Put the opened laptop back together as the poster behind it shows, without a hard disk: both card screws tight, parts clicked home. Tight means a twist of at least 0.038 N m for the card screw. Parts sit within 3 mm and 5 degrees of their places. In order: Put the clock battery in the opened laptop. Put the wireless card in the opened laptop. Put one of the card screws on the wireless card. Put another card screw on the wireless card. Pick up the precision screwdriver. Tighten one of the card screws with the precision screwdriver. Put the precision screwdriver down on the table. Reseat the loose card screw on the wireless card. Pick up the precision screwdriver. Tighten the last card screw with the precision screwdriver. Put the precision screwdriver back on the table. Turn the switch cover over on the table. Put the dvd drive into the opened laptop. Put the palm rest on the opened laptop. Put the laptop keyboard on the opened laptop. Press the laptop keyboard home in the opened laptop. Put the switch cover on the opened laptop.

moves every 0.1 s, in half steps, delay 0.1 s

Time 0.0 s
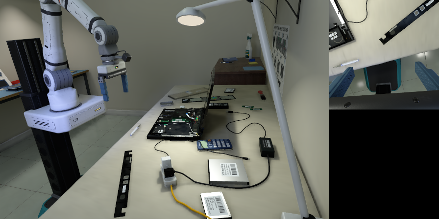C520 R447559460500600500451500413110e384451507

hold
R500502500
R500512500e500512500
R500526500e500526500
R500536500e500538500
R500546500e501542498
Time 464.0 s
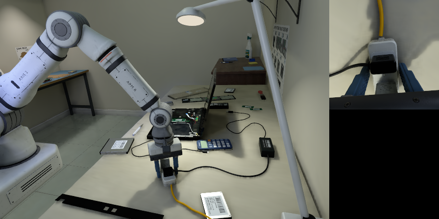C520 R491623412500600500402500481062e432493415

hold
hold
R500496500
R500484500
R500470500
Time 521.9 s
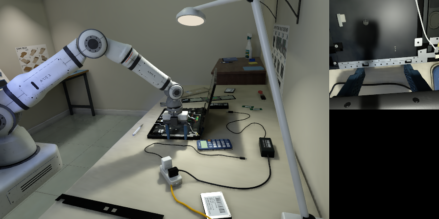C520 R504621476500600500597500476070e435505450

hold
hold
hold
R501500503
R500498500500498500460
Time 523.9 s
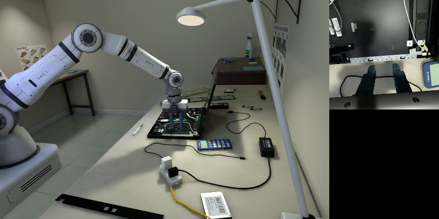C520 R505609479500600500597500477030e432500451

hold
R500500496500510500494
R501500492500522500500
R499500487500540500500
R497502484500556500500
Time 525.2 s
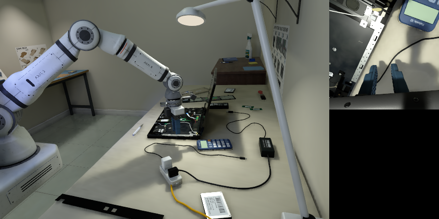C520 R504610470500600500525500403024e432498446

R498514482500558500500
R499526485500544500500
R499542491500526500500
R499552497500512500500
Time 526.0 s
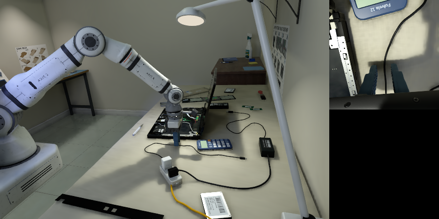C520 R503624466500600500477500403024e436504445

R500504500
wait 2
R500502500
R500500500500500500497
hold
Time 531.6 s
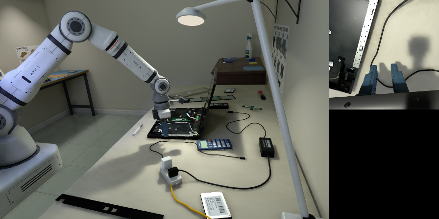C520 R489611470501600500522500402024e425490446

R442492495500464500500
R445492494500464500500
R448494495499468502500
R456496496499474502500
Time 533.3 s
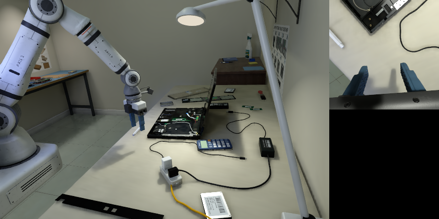C520 R458601474500600500567500426063e404473446

R417464545499480502500
R422472541499482502500
R433480537501484503500
R451486527502488501500
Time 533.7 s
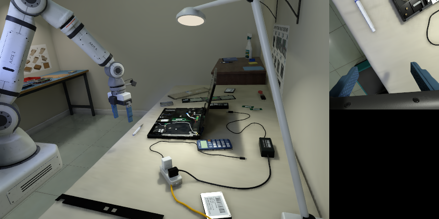C520 R441594484501600499577499436099e390466447

R468494516
R484496509500498500500
hold
R500500500
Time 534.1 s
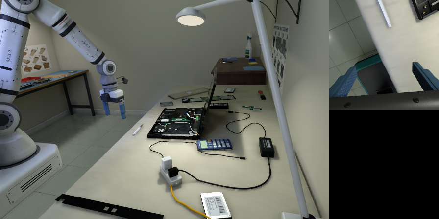C520 R433592488501600500580499440101e385464448

hold
hold
hold
B501500500
B504500501
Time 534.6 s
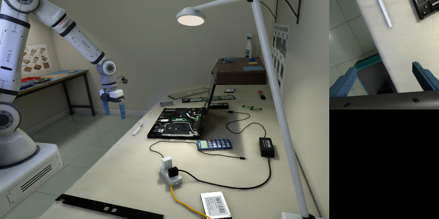C520 R433592488500600500580500440101e385464448

B508500502
B513500504
B518500507
B523500510
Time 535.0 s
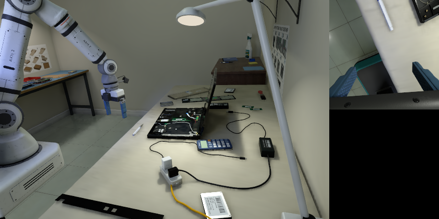C520 R434592491500600500580500440101e386464451

B527501513
B530501514
B534501514
B539501515
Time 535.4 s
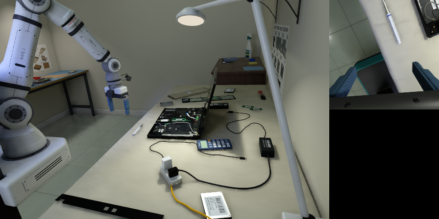C520 R436592503500600500581500442101e389464462

B543501516
B545502518
B547502519
B550502518
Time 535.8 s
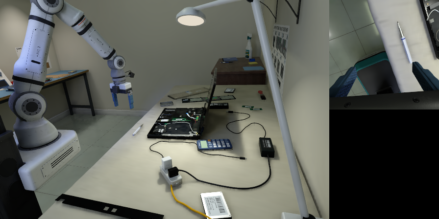C520 R438592523500600500583500445101e392464480

B552502517
B554503518
B554503518
B555503516
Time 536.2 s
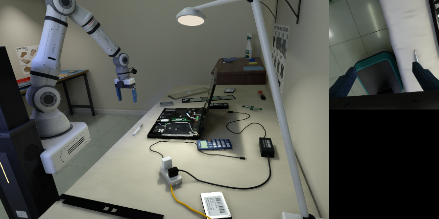C520 R439592548500600500586500449101e396464503

B556503515
B556504513
B555503512
B554504510
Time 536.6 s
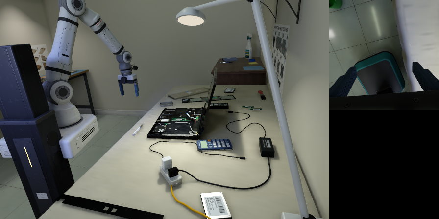C520 R438592576500600500589499454101e398464529

B552504509
B551504508
B550504507
B548504507
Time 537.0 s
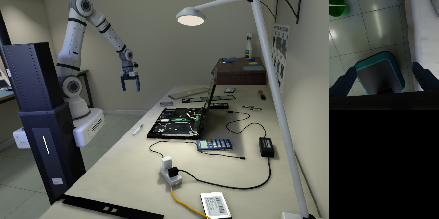C520 R437592604500600500591500458101e399464558

B544504506
B541504505
B538504503
B535504502
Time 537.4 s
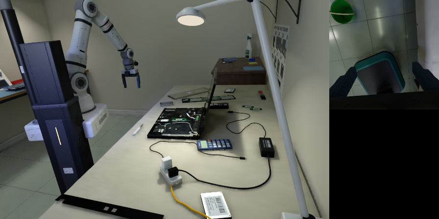C520 R436592623500600500592500462101e399464572

B532504500
B528505498
B523505497
B518505495
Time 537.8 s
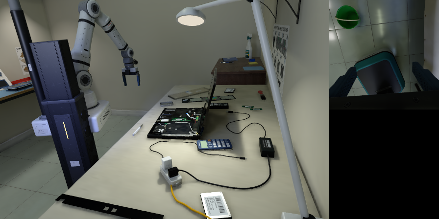C520 R434592639501600500593499464101e399464587

B514505495
B509505495
B505505495
B504505491
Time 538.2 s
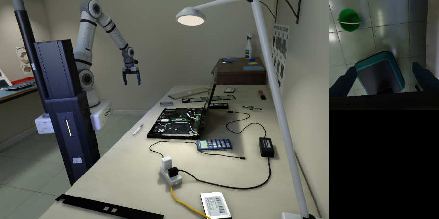C520 R434592644500600500594499465101e399464592

B507505483
B512505471
B517504457
R502500501 B521504441
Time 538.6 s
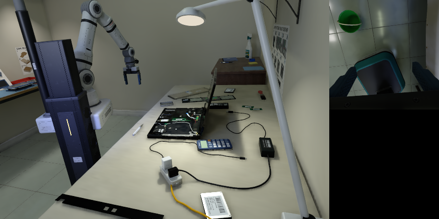C520 R435592646501600500593500463101e400464595

R503500499 B525503425
B529501410
R502502501 B533500396
B537498385
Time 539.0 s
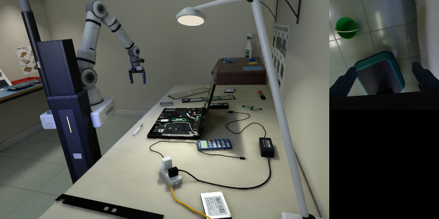C520 R448592649500600500588500453101e408464604

R503500499 B540495377
B540495373
B540493372
B542488379
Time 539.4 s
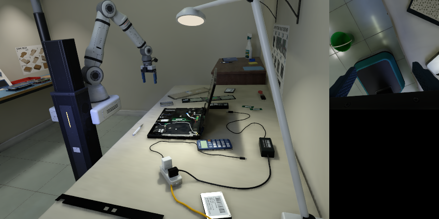C520 R471592644500600500574499433101e422464610

B542486384
B536491394
B539484412
B539480433
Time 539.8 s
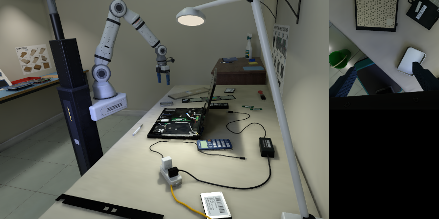C520 R494591630501600500552499414101e435464611

R506506502 B533485439
R485490501501500498500 B532482446
B529479454
R506504500 B524480455
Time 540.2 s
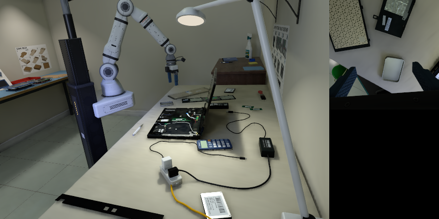C520 R514592618500600500532500405101e452464612

B522478465
B518476477
B512477486
B506476498
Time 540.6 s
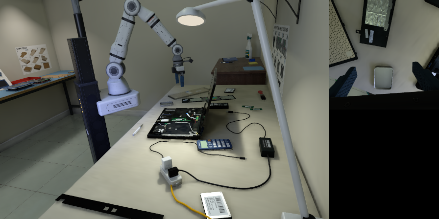C520 R521592610500600500522500402101e458464611

R497498501
hold
hold
hold
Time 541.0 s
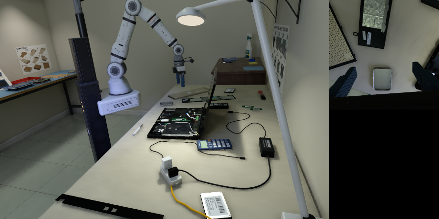C520 R521592610500600500520500402101e459464612

hold
hold
hold
hold
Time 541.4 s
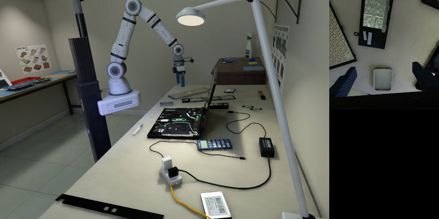C520 R521592610500600500521500402101e459464612

R501504503500502500500 B500500500
R502510505500504500506
R506520513500510500500
R509532521500516500500
R513546528500520500500
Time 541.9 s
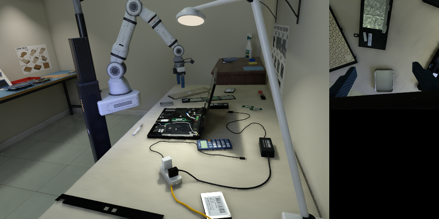C520 R522594612500600500517500401102e461465612

R516556532500524500497
R514554531500522500500
R512544524500518500500
R507528515501512498500
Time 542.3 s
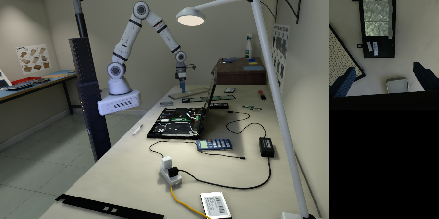C520 R525606619499600500499500400104e473472616

R503516508
R500506504
hold
hold
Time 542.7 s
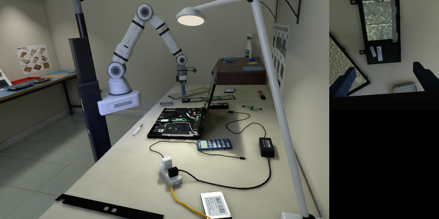C520 R526609620500600500496500400104e474473617

hold
R500508500
R500518500
R500532500
R500540500
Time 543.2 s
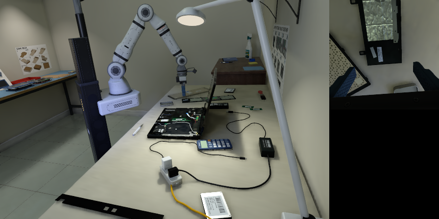C520 R526612620500600500496500400104e477475617

R500546500
R500546500
R500538500
R500526500
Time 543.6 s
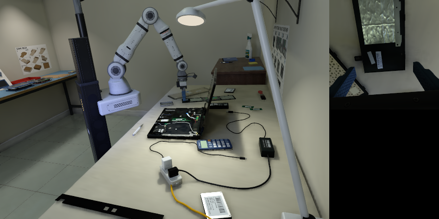C520 R526620620500600500496500400104e482480617

R500516500
R500510500
hold
hold
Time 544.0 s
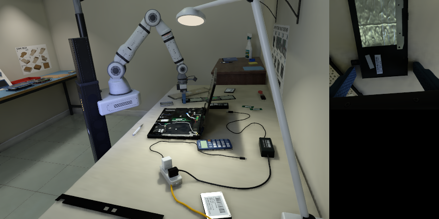C520 R526624620500600500496500400104e485482617

R500502500
R500500500500500500497
hold
R500498500
R500498500500500500497
hold
R500500500500500500497
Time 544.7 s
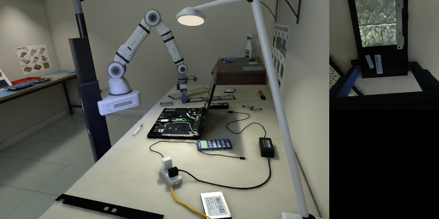C520 R526624620500600500496500400098e485482617

hold
R500500500500500500497
hold
R500500500500500500497
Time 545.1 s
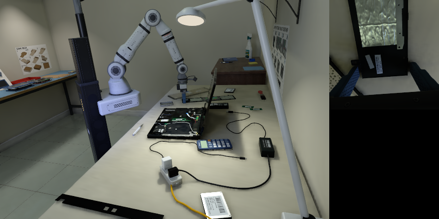C520 R526624620500600500496500400092e485482617

hold
R500500500500500500497
hold
R500498500500500500497
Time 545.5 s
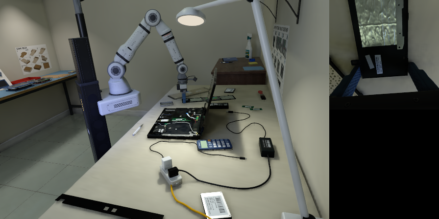C520 R526624620500600500496500400086e485482617

hold
R500500500500500500497
hold
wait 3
R500488500
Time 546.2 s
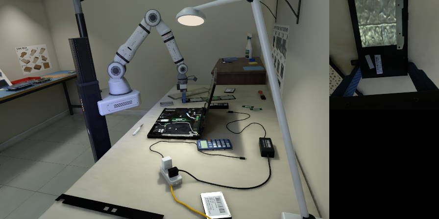C520 R526624620500600500496500400084e485482617

R500474500
R500454500
R500436500
R501418496
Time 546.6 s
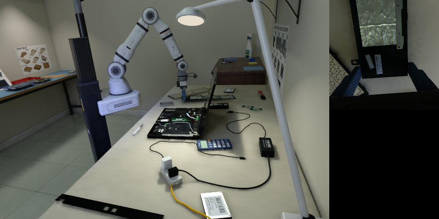C520 R526617620500600500496500400084e482479617

R505406493500498500500
R511396489500496500500
R516390487500494500500
R521388478500492500500
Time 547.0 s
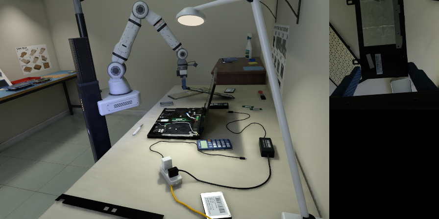C520 R528596619500600500498500400084e468469616

R528390472500488500500
R534396466500484500500
R541400460500482500500
R549406456498476499500
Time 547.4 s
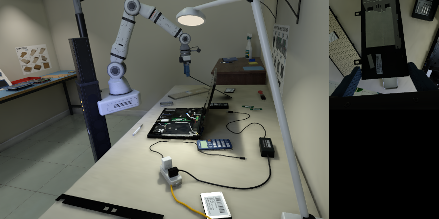C520 R535571611500600501510501400084e456463612

R556414453498472499500
R564422456500468500500
R569428460500462500500
R574436464498456499500
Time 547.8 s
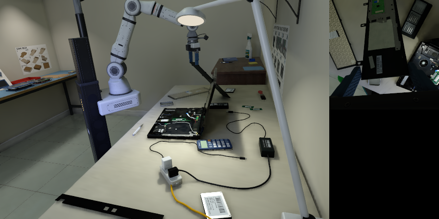C520 R546555603500600501530501405084e459464610

R578442470498454499500
R575452481496452500500
R566462495492452503500
R556470510490452505500
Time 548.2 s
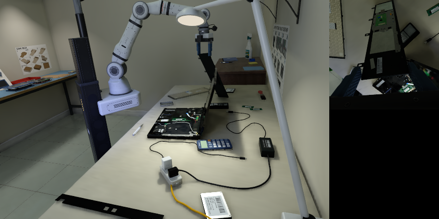C520 R562543597498600499561500421083e470471607

R552478520489452507500
R548480525488452508500
R546482526486454508500
R541480528485454505500
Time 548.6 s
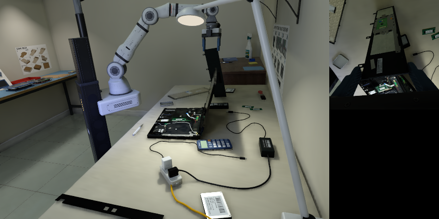C520 R573538602494599490585500447083e482480610

R531480531485452505500
R518478537486452503500
R506478541484452503500
R500476545483454500500
